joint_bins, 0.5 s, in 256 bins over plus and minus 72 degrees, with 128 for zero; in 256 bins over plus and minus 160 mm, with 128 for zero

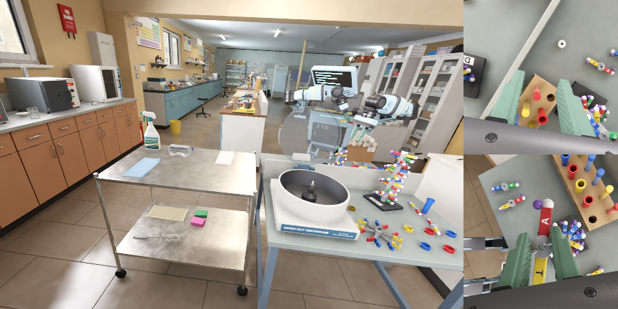R joints 140 10 -77 97 -62 71 -12, 382 122 358, -12 52 -85, 98 22 0, 22. L joints 145 33 -99 76 -71 83 0, 625 186 309, 18 -18 -97, -68 -73 1, 36. Torso joints 350. Base. Camera 1896 136 618, -79 -47 -40, -54 84 6

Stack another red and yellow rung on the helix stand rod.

125 125 127 119 126 128 123 0 128 128 128 128 128 128 128 83 128 128 128 128
